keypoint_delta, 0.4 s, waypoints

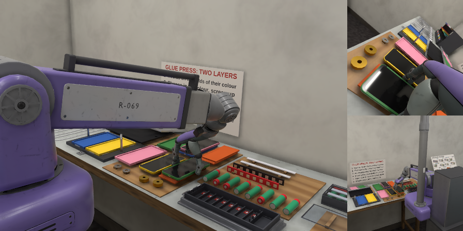R 48 403 895, 0 100 1, -73 0 68, 74, tips 16 2 122, 24 90 123, 7 90 123, -8 28 66, -17 31 57. Base. Camera 1237, 1 27 96, 100 -2 0

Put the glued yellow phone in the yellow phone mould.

R500496499506500496495500506t499497500i500506499m500505500r500502509l500501512 B500500500
